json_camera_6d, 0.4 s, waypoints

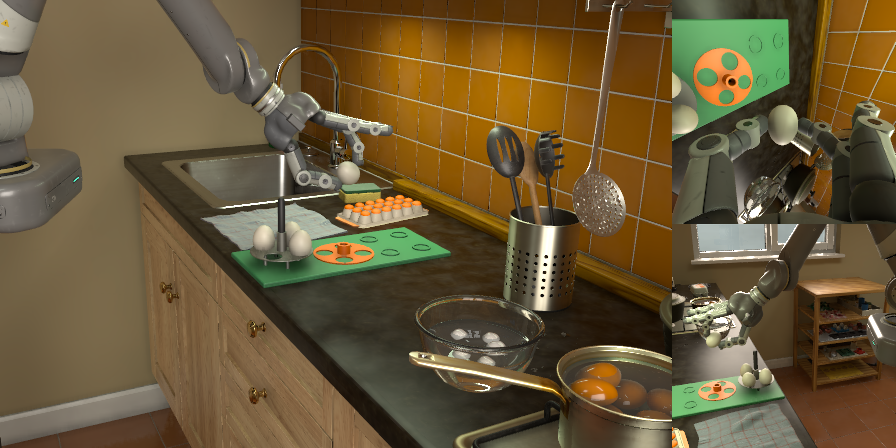R 15 -104 1398, 72 62 32, 66 -75 -2, 37, tips 0 -33 176, 30 102 174, 0 28 178, -30 103 173. Base. Camera 514, 1 -95 -30
{"arm": {"position": [0.015, -0.104, 1.398], "rotation": [-0.229, -0.220, 0.948, 0.659, -0.752, -0.016], "gripper": 0.037, "thumb": [0.000, -0.033, 0.176], "index": [0.030, 0.102, 0.174], "middle": [0.000, 0.028, 0.178], "ring": [-0.030, 0.103, 0.173]}, "base": [0.000, 0.000, 0.000]}

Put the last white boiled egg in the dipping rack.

{"arm": {"position": [-0.019, -0.112, 1.378], "rotation": [-0.591, 0.035, 0.806, 0.445, -0.818, 0.363], "gripper": 0.022, "thumb": [0.000, -0.025, 0.174], "index": [0.030, 0.108, 0.170], "middle": [0.000, 0.016, 0.175], "ring": [-0.030, 0.109, 0.169]}, "base": [0.000, 0.000, 0.000]}
